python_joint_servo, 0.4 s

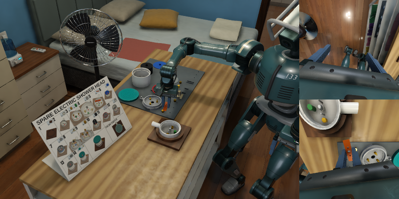R joints 85 65 -85 97 -92 91 -7, 462 -363 886, 0 -1 -100, 63 -78 1, 17. L joints 135 52 -123 102 -64 90 -125, 436 276 1037, 1 0 -100, 22 -98 0, 110. Torso joints 326. Base. Camera 1212 490 1802, -47 -63 -61, -80 60 0
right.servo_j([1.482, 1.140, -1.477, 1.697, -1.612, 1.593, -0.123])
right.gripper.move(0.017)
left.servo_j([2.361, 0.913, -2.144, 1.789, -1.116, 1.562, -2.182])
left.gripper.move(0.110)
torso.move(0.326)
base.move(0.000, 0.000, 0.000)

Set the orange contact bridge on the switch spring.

right.servo_j([1.516, 0.859, -1.501, 1.537, -1.608, 1.599, 0.168])
right.gripper.move(0.000)
left.servo_j([2.364, 0.912, -2.142, 1.786, -1.112, 1.567, -2.183])
torso.move(0.324)
